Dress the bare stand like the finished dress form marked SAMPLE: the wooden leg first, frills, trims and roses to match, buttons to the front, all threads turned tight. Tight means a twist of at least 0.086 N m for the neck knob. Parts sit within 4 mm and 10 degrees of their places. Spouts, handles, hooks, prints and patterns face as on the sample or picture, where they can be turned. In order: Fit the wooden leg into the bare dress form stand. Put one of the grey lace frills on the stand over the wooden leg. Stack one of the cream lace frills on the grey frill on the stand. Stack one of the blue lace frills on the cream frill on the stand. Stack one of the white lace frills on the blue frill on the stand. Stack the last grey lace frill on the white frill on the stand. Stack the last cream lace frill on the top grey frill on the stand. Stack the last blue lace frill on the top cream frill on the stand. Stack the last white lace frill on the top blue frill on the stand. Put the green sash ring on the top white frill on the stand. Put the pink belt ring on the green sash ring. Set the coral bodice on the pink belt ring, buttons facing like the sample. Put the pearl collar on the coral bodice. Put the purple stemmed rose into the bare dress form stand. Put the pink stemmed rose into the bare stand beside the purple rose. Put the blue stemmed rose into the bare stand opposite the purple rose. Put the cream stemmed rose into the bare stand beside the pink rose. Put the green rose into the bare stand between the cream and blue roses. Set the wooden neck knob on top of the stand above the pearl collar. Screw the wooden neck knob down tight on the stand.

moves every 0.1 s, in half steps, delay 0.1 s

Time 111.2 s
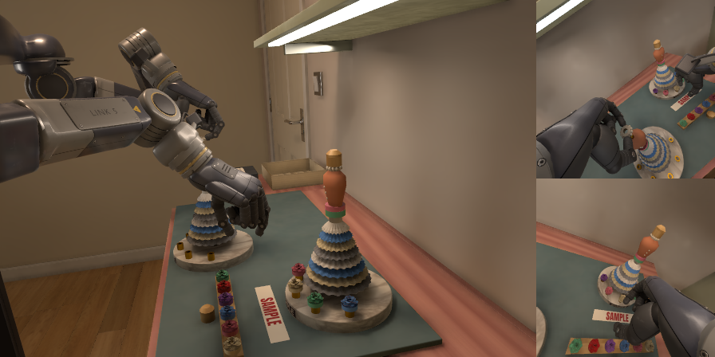C516 R484562402502598517599500485022t515521624i516572625m506543575r490540566l479539560e430509322 L460532454500599485400500498011t518471606i518436608m506455563r490457556l478458551e423518530

hold
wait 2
R498498500 L498502502
L498508502
L498510502
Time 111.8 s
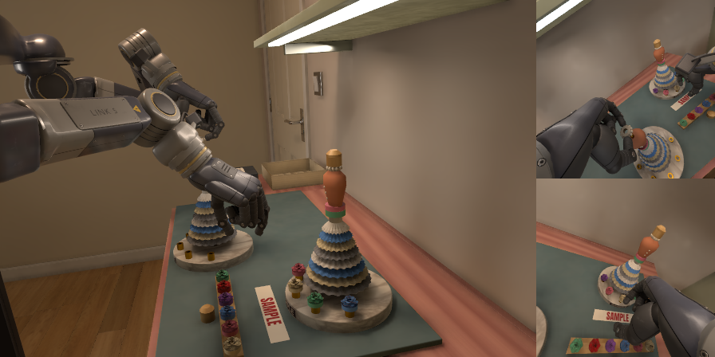C516 R484562402502598517599500485022t515521624i516572625m506543575r490540566l479539560e430509322 L460533454500599485400500498011t518471606i518436608m506455563r490457556l478458551e423519530

L498510500
L498512500
L498514500t499498499i501507497
L498514500
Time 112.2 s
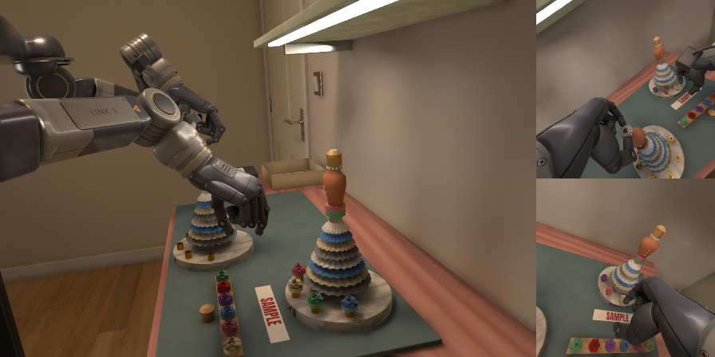C516 R484562402503598517599500485022t515521624i516572625m506543575r490540566l479539560e430509322 L460535454500599485400500498011t518471606i518436608m506455563r490457556l478458551e422521530

L498512502
L498512502
L496512501
L496508501500498500500
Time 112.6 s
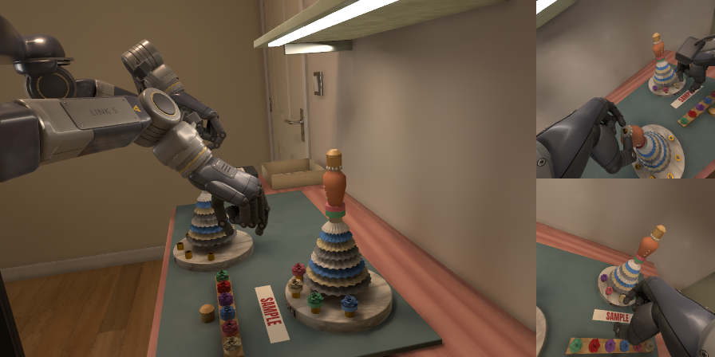C516 R484562402503598517599500485022t515521624i516572625m506543575r490540566l479539560e430509322 L460539454500599485400500498011t517471607i518436608m506455563r490457556l478458551e420523531

Li501505498
Lt500499499i500502499
L498498500500502500500t500501500i500499500
Lt500503500i500498500
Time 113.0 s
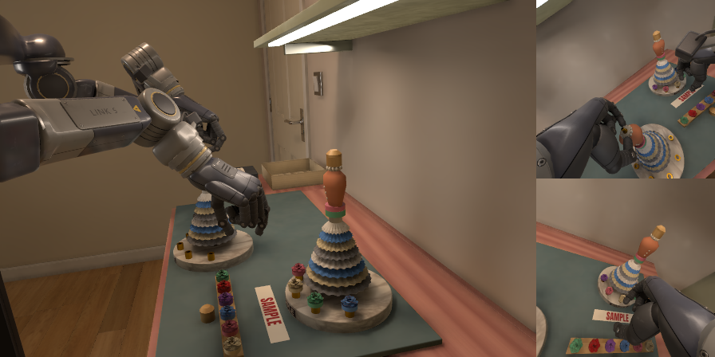C516 R484562402503598517599500485022t515521624i516572625m506543575r490540566l479539560e430509322 L460540454500599485400500497011t517471607i518436608m506455563r490457556l478458551e420524531

Lt500504500i500497500
Lt499505500i499496499
Lt499505500i499493500m500501505r500502504l500502504
Li499495500m500500506r500501504l500501503
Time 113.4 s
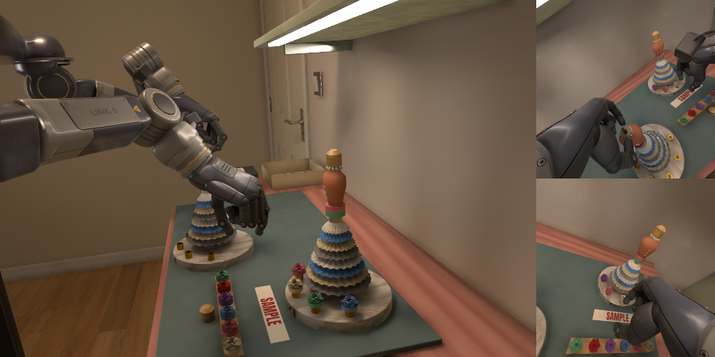C516 R484562402502598517599500485022t515521624i516572625m506543575r490540566l479539560e430509322 L460540454500599485400499498017t517476607i517432608m506455563r490457556l478458551e420524531

Lt500501500m500500506r500502507l501502505
R494506501494502501500 L497486505m500500506l500500503
R488516502486502502500 L497468506m500501505r500500503l500500503
R484526502478500503500 L497456508r500500502l500500502e510472503
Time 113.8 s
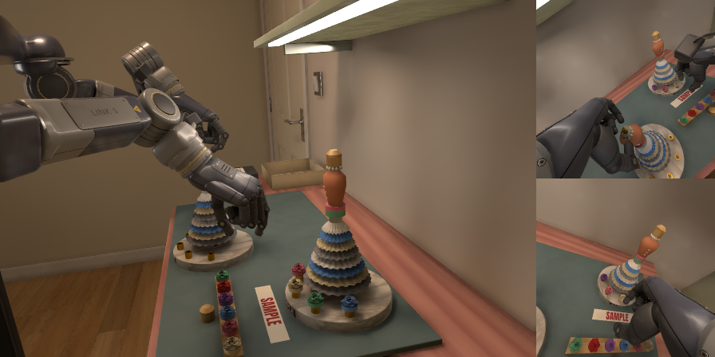C516 R484563402502599516599500485022t515521624i516572625m506543575r490540566l479539560e431509323 L460538455500599485400499498022t517479607i517428608m506456571r490460563l478460556e420523531

R480536501470500504500 L496454515498498500500r500500502e505470509
R476542501464500505500 L491464534496496499500m500500501l501500501e482472533
R472544504464500505500 L483482553494496499500r500500501l501500501e455484553
R472544504464500505500 L478498574492494499500r500500501e428514563
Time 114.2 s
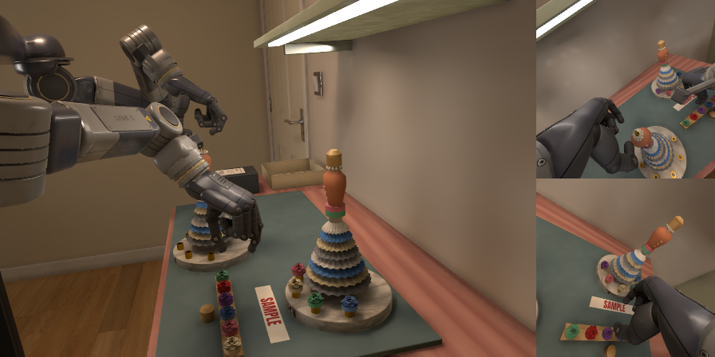C516 R480571401499600494599500485022t515521624i516572625m506543575r490540566l479539560e441508331 L459530458500599484400500496022t517479607i517428608m506457574r490460565l478460558e420517534

R474542504466500505500 L472510589490492499500
R482534501472500504500 L469514593490492497500l500501501
R490522497480500503500 L471516593492492497500
R494512497490500501500 L471516593492490499500e384552524
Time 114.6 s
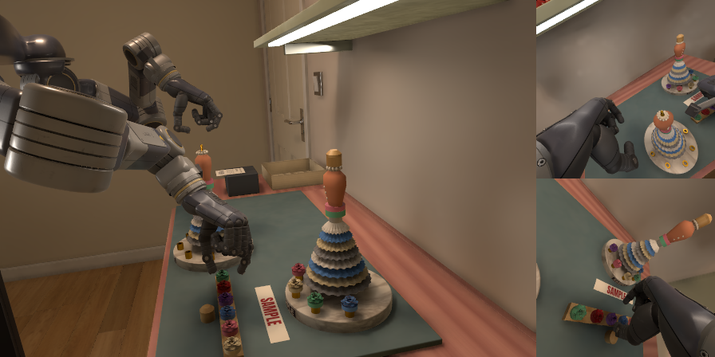C516 R475580401495595470599500485022t515521624i516572625m506543575r490540566l479539560e450511344 L454531477503597476400501491022t517479607i517428608m506456574r490460566l479461559e400524547

L470514591490490499500e384548510
L472508589492492499500
L475506582492492499500
L481504565494494501500
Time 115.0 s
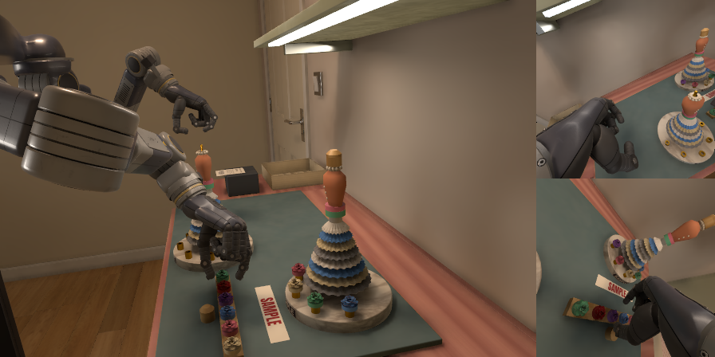C516 R474581401495594466599500485022t515521624i516572625m506543575r490540566l479539560e451512346 L448534497506595470401501484022t517479607i517428608m506456574r490460566l479461560e375536549

L486502544496496501500
L491502523
hold
hold
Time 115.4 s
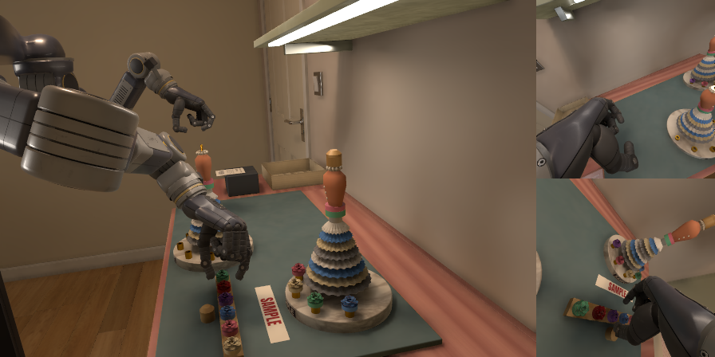C516 R474581401495594466599500485022t515521624i516572625m506543575r490540566l479539560e451512346 L445535508507594466402500481022t517479607i517428608m506456574r490460566l479461560e366541547

hold
hold
hold
R500500498 L499498496
hold
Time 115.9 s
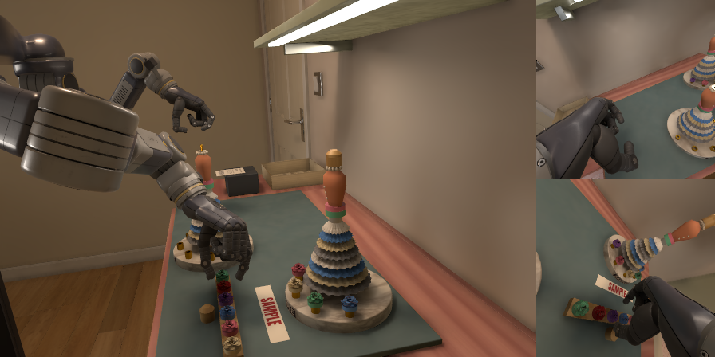C516 R474581401495594466599500485022t515521624i516572625m506543575r490540566l479539560e451512346 L445535508507594466402500481022t517479607i517428608m506456574r490460566l479461560e366541547

hold
R498500498
hold
R497504496
R497518492
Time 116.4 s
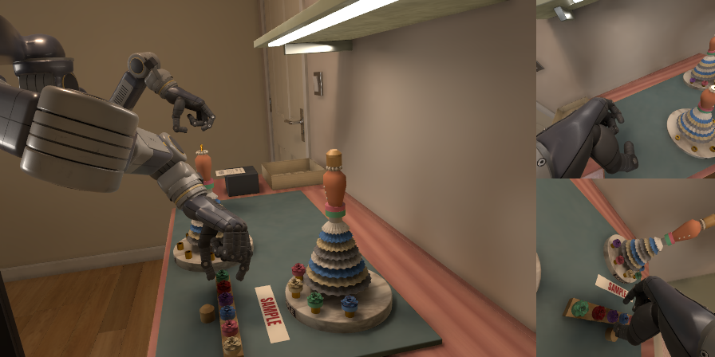C516 R474582400495594466599500485022t515521624i516572625m506543575r490540566l479539560e451512346 L446535507507594466402500481022t517479607i517428608m506456574r490460566l479461560e366540547

R498528488
R498530486e495508497
R496526488e497504496
R497524490500498500500
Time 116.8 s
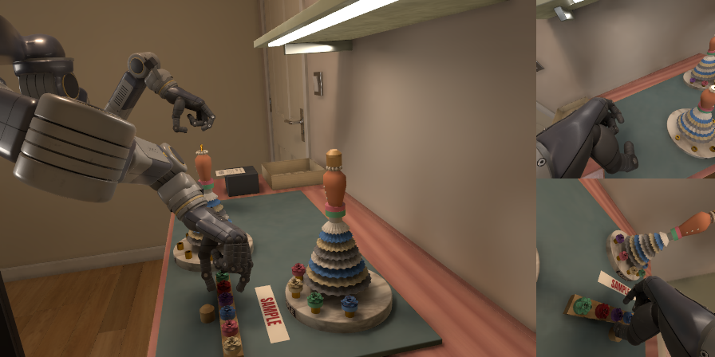C516 R474587398495594466599500485022t515521624i516572625m506543575r490540566l479539560e450514345 L446535507507594466402500481022t517479607i517428608m506456574r490460566l479461560e366540547

R497518492t500504500i500496500
R497508494
Rt500504500i500496500
R498498500500502500500t500504500i500496500
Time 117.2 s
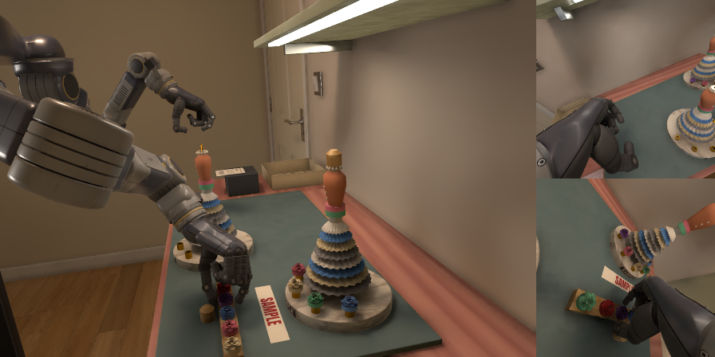C516 R474591397495594466599500486018t515523624i516570625m506543575r490540566l479539560e449515344 L446535507507594466402500480022t517479607i517428608m506456574r490460566l479461560e366540547

R498498500i500496500
Rt500503500i500496500
Rt500504500i500496500
Ri500495500
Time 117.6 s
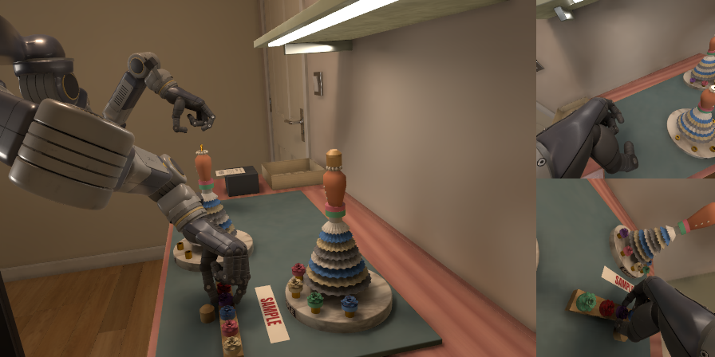C516 R474591397495594466599500485012t515527624i516566625m506543575r490540566l479539560e449515345 L446535507507594466402500481022t517479607i517428608m506456574r490460566l479461560e366540547

R500496498t500502499i500497499m500500499l500500499
R498486498t500506498i500493497m500500497r500500498l500500497
R498478498t501508498i501492497r500500497l501500497
R498474498500498498500t501509498m500500497r500500497
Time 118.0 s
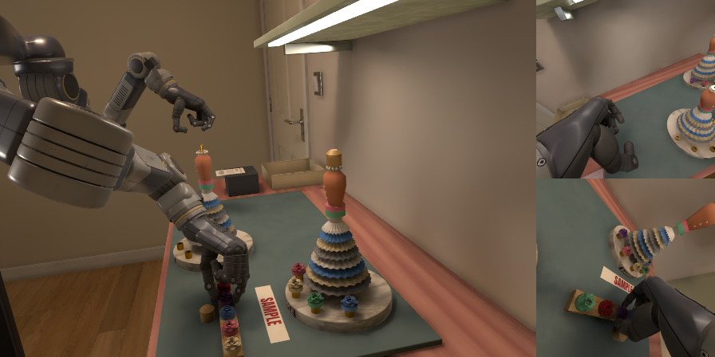C516 R474590397495594466599500485011t515528624i515564625m506543573r490540565l478539559e449515344 L446535507507594466402500481022t517479607i517428608m506456574r490460566l479461560e366540547

R492472503500494500500m500500497r500500497l501501497
R482468513500490500500m500500497r500500497
R467466527500484500500m500500497r500500497l500500498e512480510
R451468541500476500500m500500497r500500497l500500498e517484524
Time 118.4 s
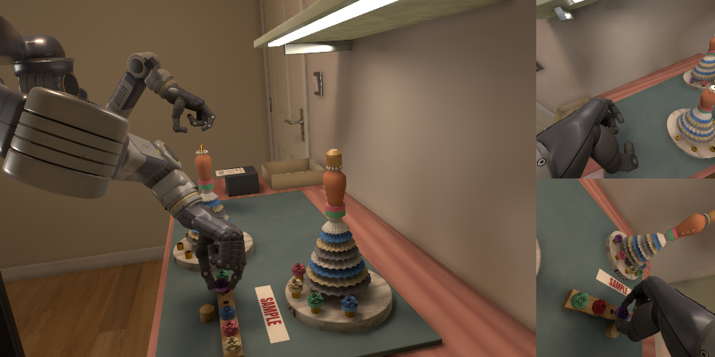C516 R472583398496594466599500489010t515528624i516563625m506543569r490540561l479540555e449512343 L446535507507594466402500481022t517479607i517428608m506456574r490460566l479461560e366540547

R439472553500474500500e522498539
R430478562500474500500m500500497r500501498l500501498e526510559
R427482567500472500500e528516569
R429484571500474500500m500500497r500501498l500501498e526520583
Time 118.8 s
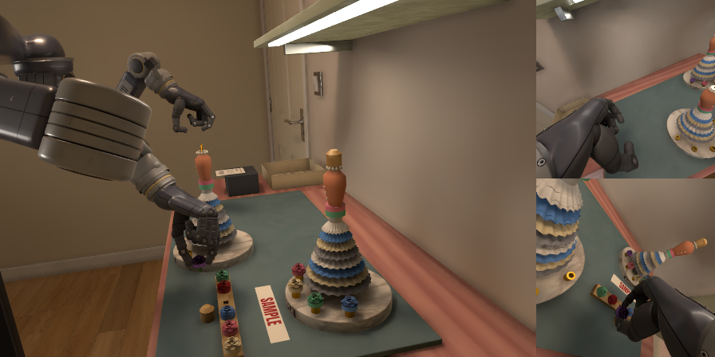C516 R460577410503594466600500508010t515528624i516563625m506544566r490540558l479540553e454511352 L446535507507594466402500481022t517479607i517428608m506456574r490460566l479461560e366540547

R432488574500476500500e529500605
R436490578500478500500e528468627
R441490581500478500500m500502499r499502499e519450635
R447492584500480500500e503442635
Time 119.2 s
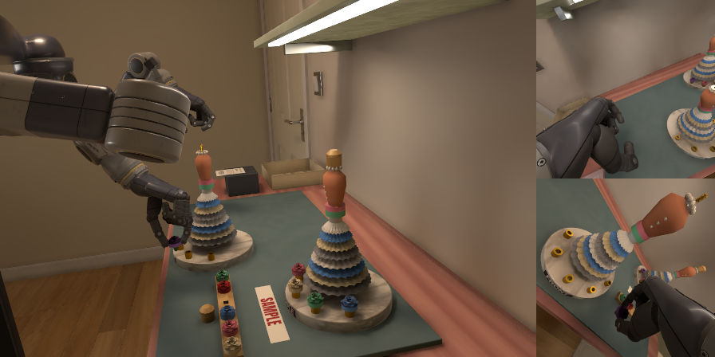C516 R445574426510594467596499527010t515528624i516563625m506544563r490541556l478541551e461510376 L446535507507594467402500480022t517479607i517428608m506456574r490460566l479461560e366540547

R458494589500482500500e489442625
R471496593502484500500e482462600
R487498593502484502500e480486570 L497498496
R510500585500486502500e486492542
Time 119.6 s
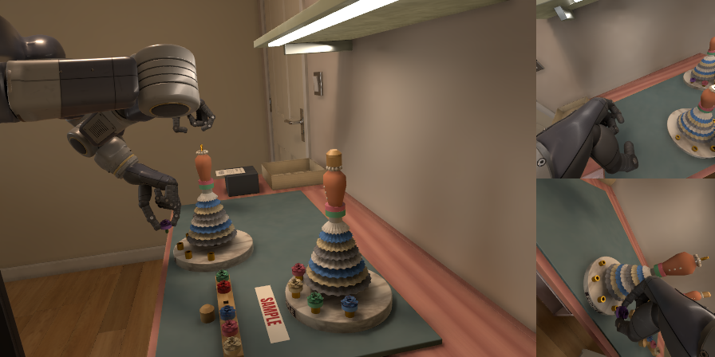C516 R437573447515594469591499540011t515528624i516563625m506545562r490543556l478541551e459499403 L445535508507594466402500480022t517479607i517428608m506456574r490460566l479461560e366540547

R531504578500488502500e491494523
R550510570502490502500
R561516558502492500500
R558522540502494500500
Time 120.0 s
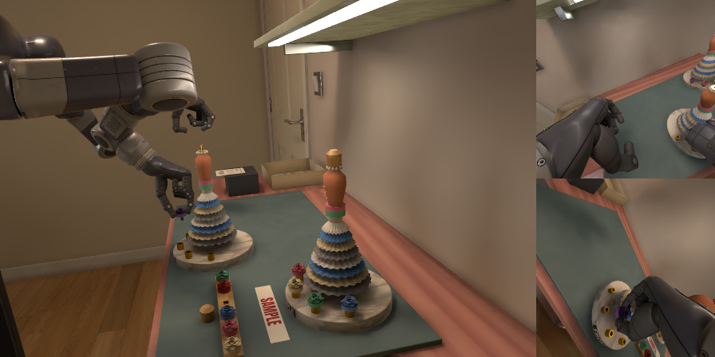C516 R443574465517594470587500549011t515528624i516563625m506545562r490543556l478541551e457498410 L445535508507594466402500481022t517479607i517428608m506456574r490460566l479461560e366540547

R548524524500496500500
R530526510500496500500
R514522502
hold
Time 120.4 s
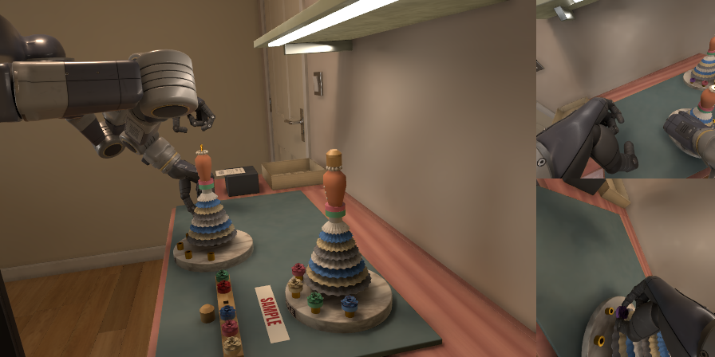C516 R453580472517594470586501552011t515528624i516563625m506545562r490543556l478541551e457501410 L445535508507594466402500481022t517479607i517428608m506456574r490460566l479461560e366540547

hold
hold
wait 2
R499498496
hold
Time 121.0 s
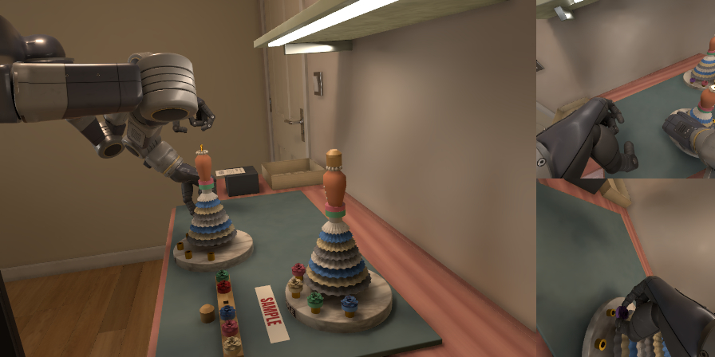C516 R454581472518594470585500552011t515528624i516563625m506545562r490543556l478541551e457502409 L445535508507594466402500481022t517479607i517428608m506456574r490460566l479461560e366540547

hold
hold
R500502498
R500504498
R498506498
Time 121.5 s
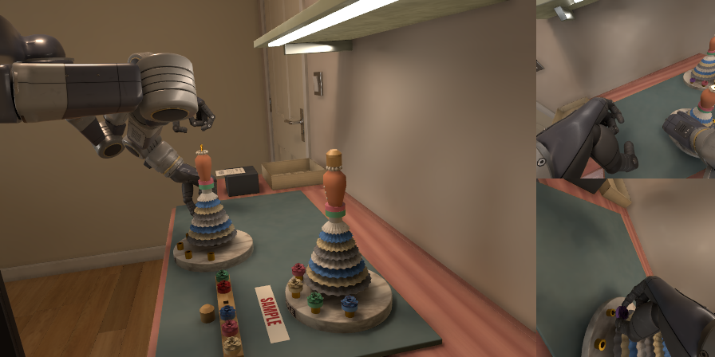C516 R454581472518594470585500552011t515528624i516563625m506545562r490543556l478541551e457502409 L445535508507594466402500481022t517479607i517428608m506456574r490460566l479461560e366540547

R498508498
R498510498
R500510498
R500506498
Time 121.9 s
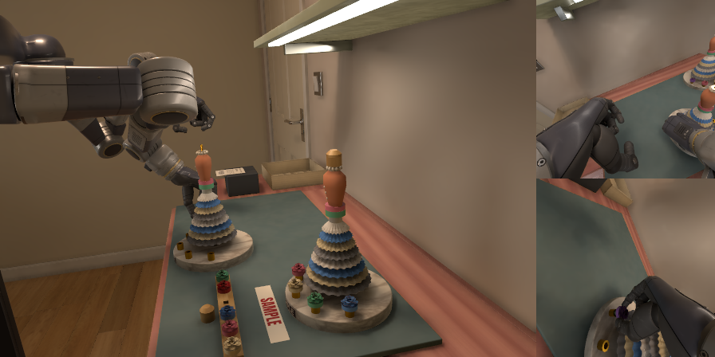C516 R454583472518594470585500552011t515528624i516563625m506545562r490543556l478541551e457503409 L445535508507594466402500481022t517479607i517428608m506456574r490460566l479461560e366540547

hold
hold
R497506496
R497512496
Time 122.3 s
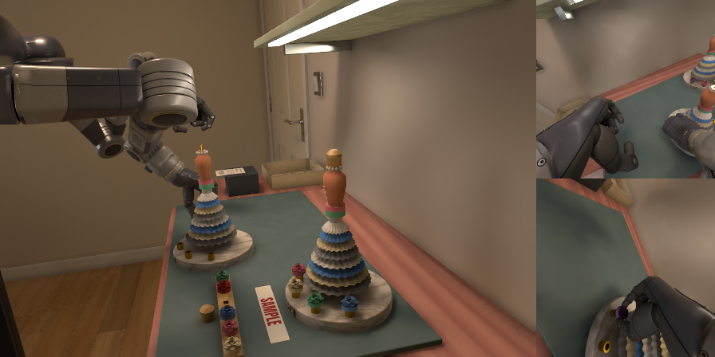C516 R454584472518594470585500552011t515528624i516563625m506545562r490543556l478541551e457504409 L445535508507594466402500481022t517479607i517428608m506456574r490460566l479461560e366540547

R498508498500498500500
Rt501506499i500495499
Rt500502500i500498500
Rt500499500i500501500
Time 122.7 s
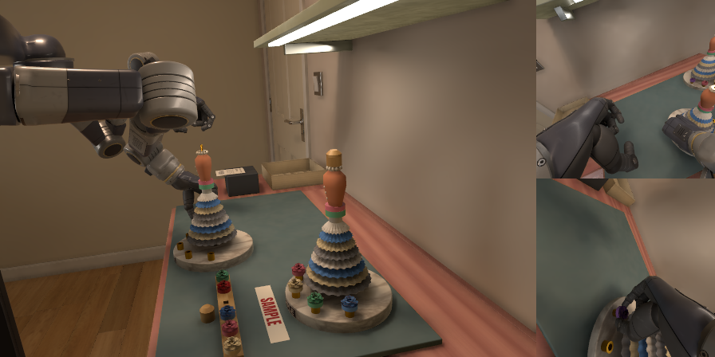C516 R454586472518594470585501553011t515528624i515564625m506545562r490543556l478541551e456505410 L445535508507594466402500481022t517479607i517428608m506456574r490460566l479461560e366540547

R500500498500502500500t500498500i500502500
Rt500497500i500503500
R498498498t500497500i500503500
Ri500503500m500499503r500499502l500499501
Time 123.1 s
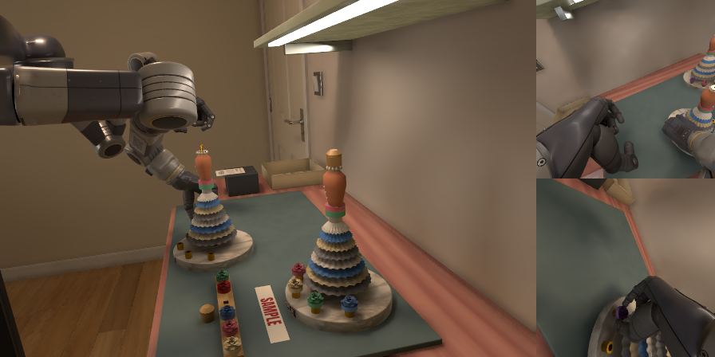C516 R454586472517594470585501552016t515526624i515567625m506545562r490543556l478541551e456505410 L445535508507594466402500481022t517479607i517428608m506456574r490460566l479461560e366540547

Rt500498500i500503500m500498507r500499504l500499503
R498496498m500498507r501497505l501497504
R496482503m500499507r500499506l501499505
R491466507i500501500m500500502
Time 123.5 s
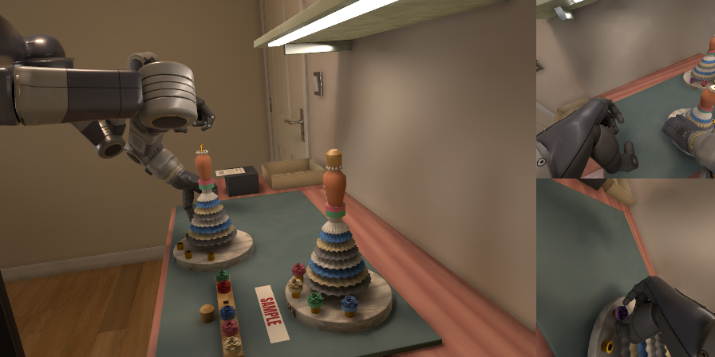C516 R454585472517594470585501552018t515523624i515570625m506543570r490540561l478539555e456505410 L445535508507594466402500481022t517479607i517428608m506456574r490460566l479461560e366540547

R485454508m500500502r500501503l500500503
R478450503m500500502r500500502e497470510
R463456483500502498500r500500502l500500502
R448464461502506498500t500498500i499502500m500501502
